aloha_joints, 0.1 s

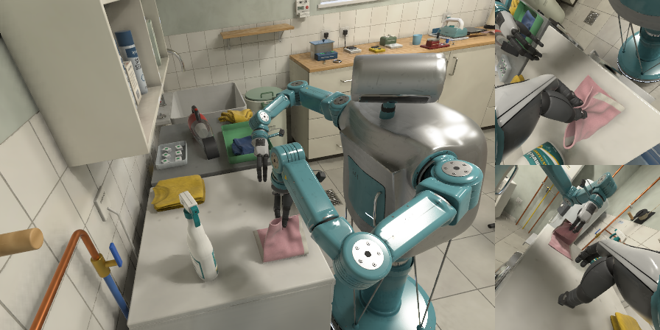R joints 84 85 -77 126 127 -38 -51, 425 -213 930, 13 36 -93, 32 87 38, 74, tips 15 2 124, 21 91 125, 4 91 125. L joints 92 22 -64 109 83 -100 -16, 450 59 951, 18 39 -90, 8 91 41, 0, tips 15 -40 125, 22 -52 126, 4 -49 125. Torso joints 206. Base. Camera 652 665 1555, -16 -83 -53, -96 25 -10
[1.600, 0.375, -1.118, 1.905, 1.443, -1.741, -0.273, 0.00, 0.015, -0.040, 0.125, 0.022, -0.052, 0.126, 0.004, -0.049, 0.125, 1.469, 1.483, -1.352, 2.198, 2.223, -0.668, -0.893, 0.77, 0.015, 0.002, 0.124, 0.021, 0.091, 0.125, 0.004, 0.091, 0.125, 0.206, 0.000, 0.000, 0.000]

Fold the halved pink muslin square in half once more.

[1.674, 0.307, -1.238, 1.855, 1.439, -1.741, -0.236, 0.00, 0.017, -0.059, 0.118, 0.020, -0.038, 0.121, 0.004, -0.045, 0.123, 1.470, 1.484, -1.352, 2.199, 2.224, -0.667, -0.894, 0.78, 0.015, 0.001, 0.124, 0.021, 0.091, 0.125, 0.004, 0.091, 0.125, 0.206, 0.000, 0.000, 0.000]
